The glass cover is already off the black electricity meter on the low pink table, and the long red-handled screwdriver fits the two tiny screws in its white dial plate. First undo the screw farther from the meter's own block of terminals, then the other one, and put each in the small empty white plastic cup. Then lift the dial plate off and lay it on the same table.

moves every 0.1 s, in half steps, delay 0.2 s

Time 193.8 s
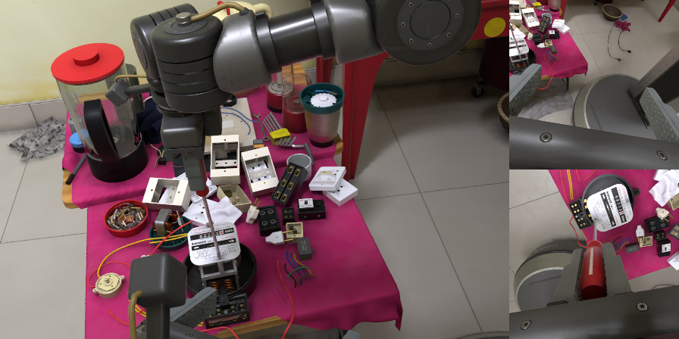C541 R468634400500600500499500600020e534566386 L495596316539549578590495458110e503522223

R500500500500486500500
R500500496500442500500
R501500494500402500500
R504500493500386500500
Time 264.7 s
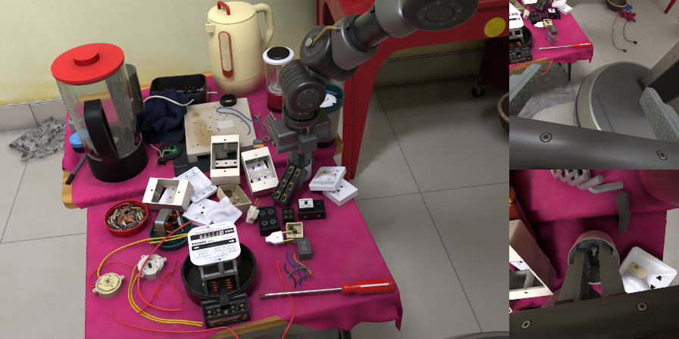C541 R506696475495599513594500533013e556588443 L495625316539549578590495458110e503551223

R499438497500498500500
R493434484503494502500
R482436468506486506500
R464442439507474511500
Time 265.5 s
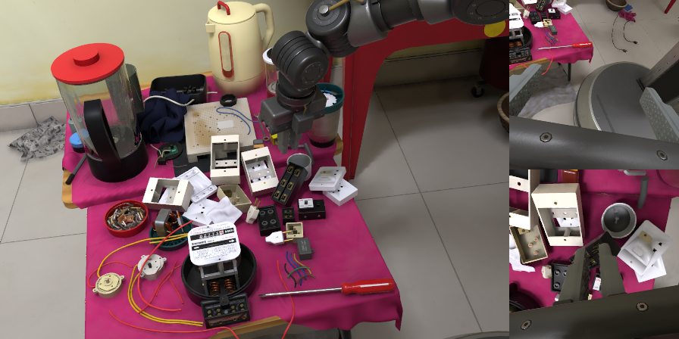C541 R499674463485597518587504550016e573587443 L495625316539549578590495458110e503551223

R448488408513440522523e499488521
R454492414513442522500e491492515
R452494413510440522523e482496510
R453494416511440521500e478500506
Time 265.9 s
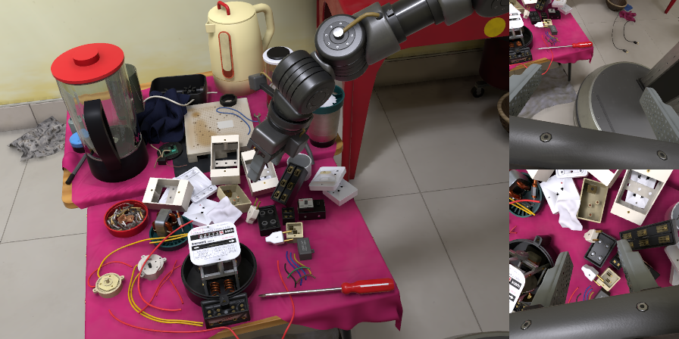C541 R487669442463592516558508581058e576585446 L495625316539549578590495458110e503551223

R452494413513440522522e472504500
R455492415511444521500e472504497
R458492421509448520509e470504496
R470496440508460514500
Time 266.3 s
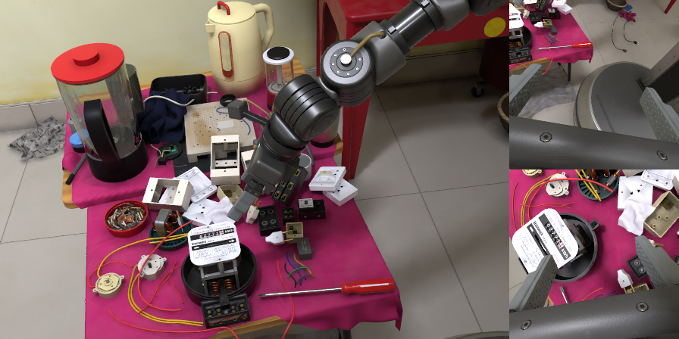C541 R477668423445583504515506599095e571585447 L496625316539549578590495458110e503552223

R482498464504474509500
R491498483501488505500
hold
R501500498500500500500
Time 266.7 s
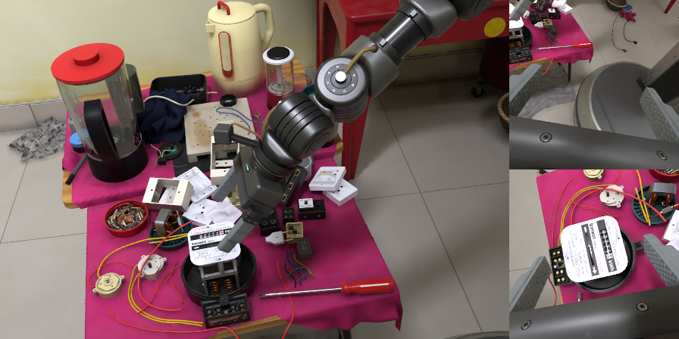C541 R470667410437577490485500599104e565586446 L495625316539549578590495458110e503551223

hold
R500502500
R500510500
R500520500500498500500
R500526500
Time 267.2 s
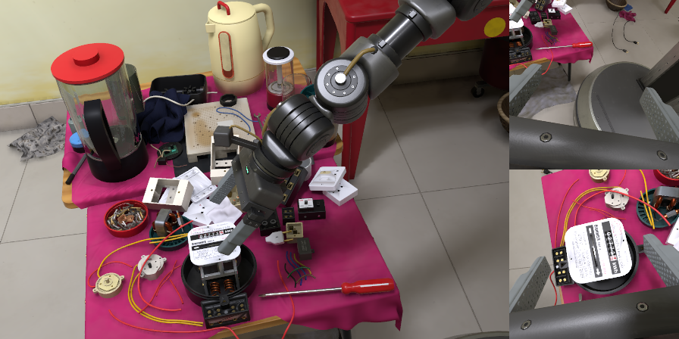C541 R470667410436576489483500599104e565586446 L495625316539549578590495458110e503551223

R500530500
R501526498
R500520500
R499514502
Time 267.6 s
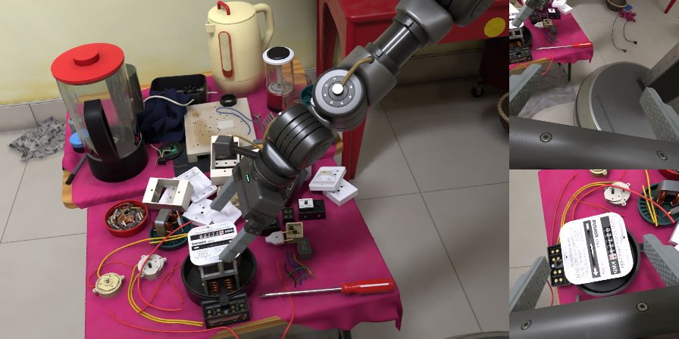C541 R470672410437576489482500598104e564587444 L495625316539549578590495458110e503551223

R500508500
hold
hold
R500500500500500500476
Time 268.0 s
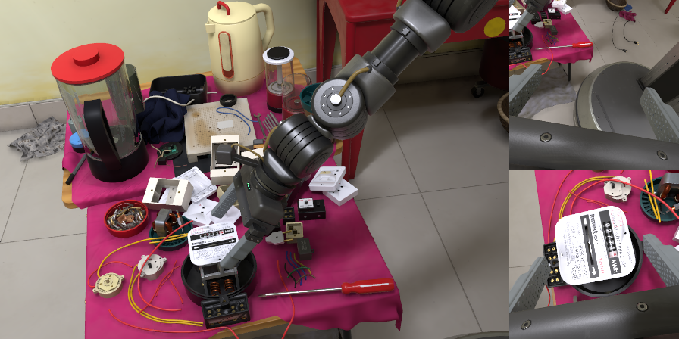C541 R470676410437576489482500598104e563588442 L495625316539549578590495458110e503551223

hold
hold
hold
hold
hold
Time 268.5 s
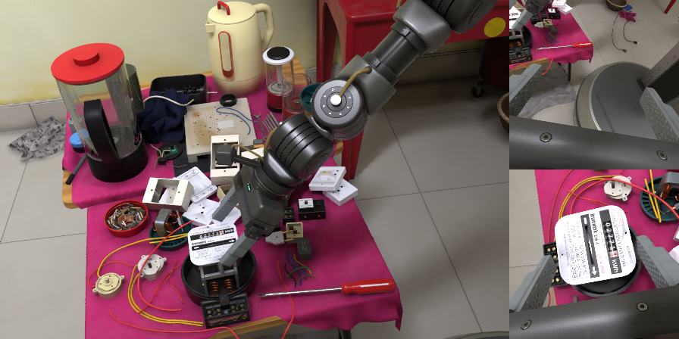C541 R470676409437576489482500598084e563588442 L495625316539549578590495458110e503551223

hold
R500498500500500500495
R500494500
R502490501
R502486501
R500484500
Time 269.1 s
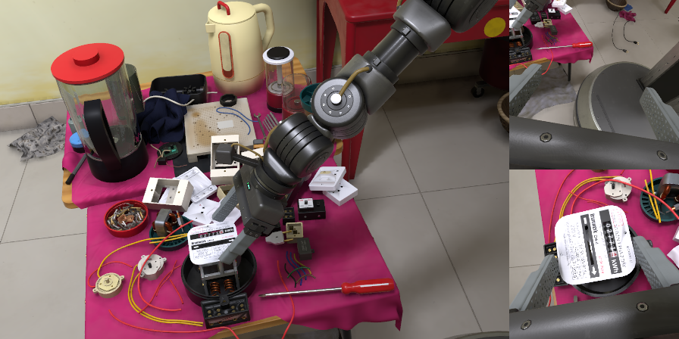C541 R470675409437577489482500598083e563588442 L495625316539549578590495458110e503551223

R499486502
R500490500
hold
hold
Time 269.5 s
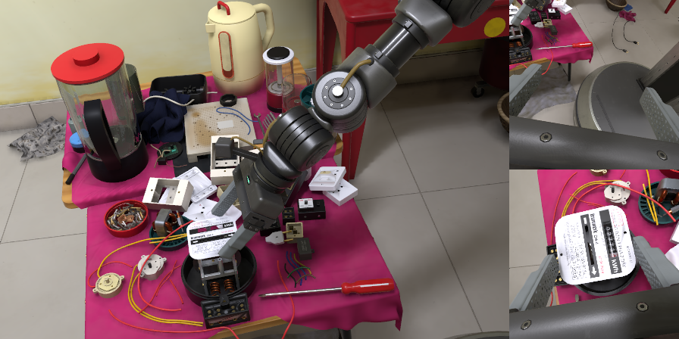C541 R470672410437576489482500598083e564587444 L495625316539549578590495458110e503551223

hold
R506490501
R519482504
R543482510
R568486515500500500500e556480524
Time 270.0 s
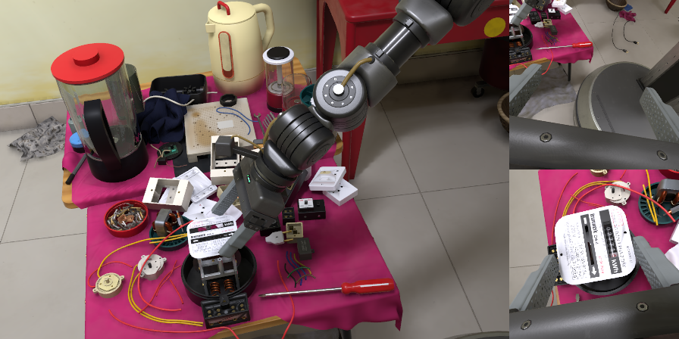C541 R471671410437577489482500598083e564587445 L495625316539549578590495458110e503551223

R589492518499500497500e571474526
R605498523
R608500525501500498500
R610502526
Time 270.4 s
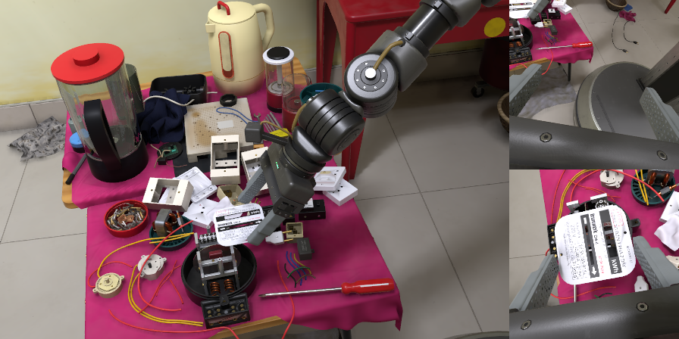C541 R485668413438577489482500598083e575582450 L495625316539549578590495458110e503551223

R611504525499500497500
R609510524
R596530523501500498500
R580552518
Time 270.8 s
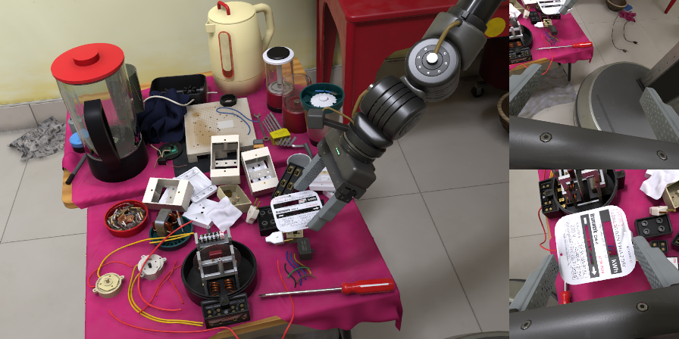C541 R509668418439578489482500598083e590573456 L495625316539549578590495458110e503551223

R552574510
R526588506501500498500
R508588502
R503578499
